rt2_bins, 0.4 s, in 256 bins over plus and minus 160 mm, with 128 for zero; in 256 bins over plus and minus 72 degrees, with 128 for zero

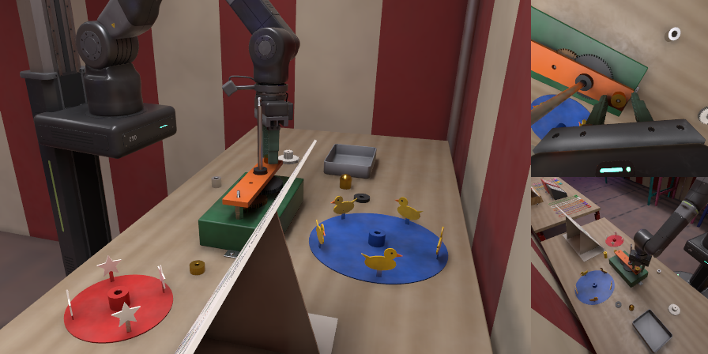R 576 -95 112, 1 -7 -100, -63 78 -6, 42. Base. Camera 959 -911 426, -40 83 -38, 90 43 -1

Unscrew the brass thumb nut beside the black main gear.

0 129 127 128 129 126 105 158 128 128 128
